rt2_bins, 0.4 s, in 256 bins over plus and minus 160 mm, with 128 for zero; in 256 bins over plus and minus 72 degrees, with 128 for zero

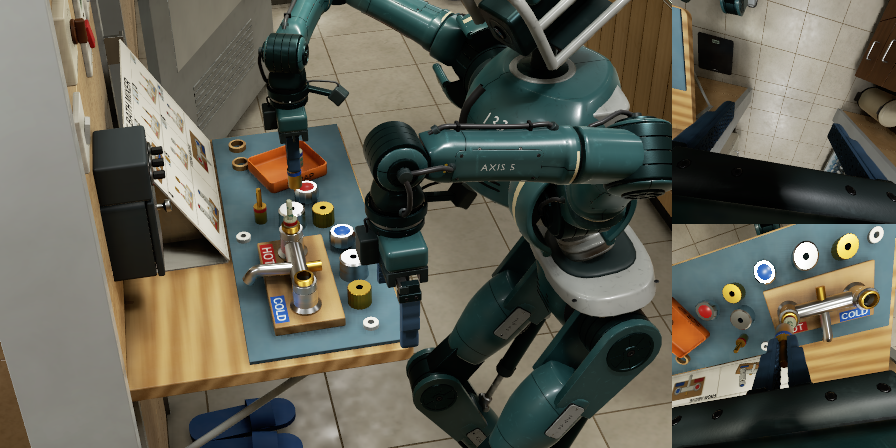R 410 -142 217, 0 0 -100, 5 100 0, 9. L 372 466 395, 0 0 -100, 0 100 0, 110. Base. Camera 601 1456 1263, -13 -80 -59, -98 19 -4

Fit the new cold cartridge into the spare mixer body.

0 135 201 114 128 128 130 254 128 128 128 128 128 128 0 128 128 128
